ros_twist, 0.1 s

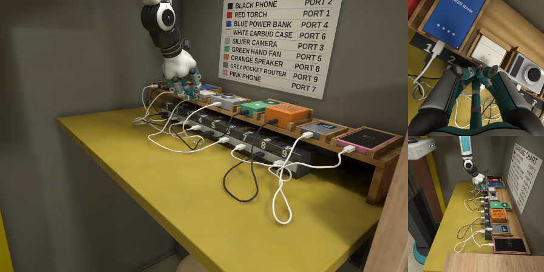R 581 27 120, 52 8 -85, -31 -91 -27, 9, tips 0 -12 146, 10 -3 144, 7 10 146, -8 10 146, -12 -4 146. Base. Camera 38 -675 300, 62 71 -34, 77 -64 5

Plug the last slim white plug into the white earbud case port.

twist: {linear: {x: 0.002, y: -0.004, z: 0.004}, angular: {x: 0.00, y: -0.03, z: 0.09}}
gripper: {position: 0.000}
thumb: {thumb_x: 0.000, thumb_y: 0.000, thumb_z: 0.000}
index: {index_x: 0.000, index_y: 0.000, index_z: 0.000}
middle: {middle_x: 0.000, middle_y: 0.000, middle_z: 0.000}
ring: {ring_x: 0.000, ring_y: 0.000, ring_z: 0.000}
little: {little_x: 0.000, little_y: 0.000, little_z: 0.000}
cmd_vel: {linear: {x: 0.000, y: 0.000}, angular: {z: 0.00}}
